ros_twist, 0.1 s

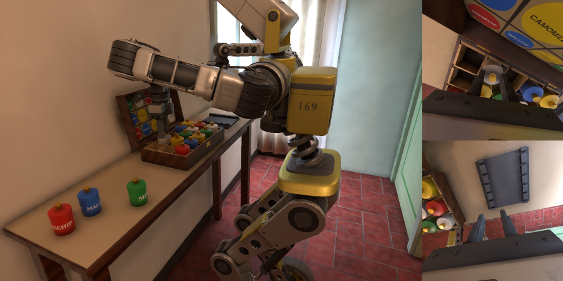R 345 -302 142, 0 0 -100, -1 -100 0, 34. L 438 45 82, 0 0 -100, 25 -97 0, 34. Base. Camera -134 808 436, 41 -83 -39, -90 -43 -3

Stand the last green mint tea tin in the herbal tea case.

right_twist: {linear: {x: 0.000, y: 0.000, z: 0.000}, angular: {x: 0.00, y: 0.00, z: 0.00}}
right_gripper: {position: 0.034}
left_twist: {linear: {x: -0.001, y: -0.001, z: 0.110}, angular: {x: 0.00, y: 0.00, z: 0.00}}
left_gripper: {position: 0.034}
cmd_vel: {linear: {x: 0.000, y: 0.000}, angular: {z: 0.00}}
